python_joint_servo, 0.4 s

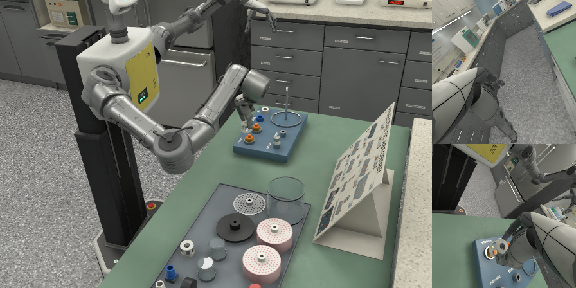R joints 67 44 -47 112 111 -79 -54, 528 -30 142, 9 11 -99, -63 78 3, 19, tips 15 27 134, 17 76 135, 7 49 68, -11 47 60. L joints -6 81 38 131 74 -99 50, 444 540 275, -1 0 -100, -93 -36 1, 104, tips 9 10 133, 25 -112 135, 7 -113 135, -11 -113 131. Torso joints 692. Base. Camera 888 -1304 954, -29 77 -56, 95 31 -7
right.servo_j([1.166, 0.776, -0.826, 1.954, 1.937, -1.384, -0.939])
right.gripper.move(0.019)
right.move_thumb(0.015, 0.027, 0.134)
right.move_index(0.017, 0.076, 0.135)
right.move_middle(0.007, 0.049, 0.068)
right.move_ring(-0.011, 0.047, 0.060)
left.servo_j([-0.096, 1.411, 0.665, 2.292, 1.284, -1.729, 0.879])
left.gripper.move(0.104)
left.move_thumb(0.009, 0.010, 0.133)
left.move_index(0.025, -0.112, 0.135)
left.move_middle(0.007, -0.113, 0.135)
left.move_ring(-0.011, -0.113, 0.131)
torso.move(0.692)
base.move(0.000, 0.000, 0.000)

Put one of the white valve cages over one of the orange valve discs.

right.servo_j([1.231, 0.602, -0.901, 1.855, 1.843, -1.318, -0.877])
right.gripper.move(0.004)
right.move_thumb(0.016, 0.038, 0.132)
right.move_index(0.018, 0.066, 0.133)
right.move_middle(0.007, 0.048, 0.068)
left.servo_j([-0.097, 1.410, 0.666, 2.294, 1.284, -1.729, 0.881])
